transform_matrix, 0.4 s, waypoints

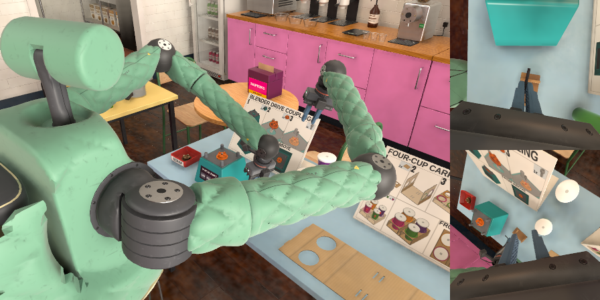R 956 -81 327, -6 32 -95, 59 -75 -29, 28. L 747 17 96, 9 30 -95, 95 -31 -1, 5. Base. Camera -211 -656 946, 65 56 -51, 65 -76 -1
right matrix: 0.805 0.591 -0.057 0.956 0.575 -0.753 0.320 -0.081 0.146 -0.291 -0.946 0.327; gripper: 0.028
left matrix: 0.300 0.949 0.092 0.747 0.900 -0.314 0.302 0.017 0.315 -0.008 -0.949 0.096; gripper: 0.005
base: 0.000 0.000 0.000

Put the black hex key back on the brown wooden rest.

right matrix: 0.804 0.592 -0.053 0.970 0.575 -0.754 0.318 -0.086 0.148 -0.286 -0.947 0.331
left matrix: 0.260 0.961 0.095 0.748 0.909 -0.277 0.313 0.003 0.327 0.005 -0.945 0.063; gripper: 0.000
base: 0.000 0.000 -0.001
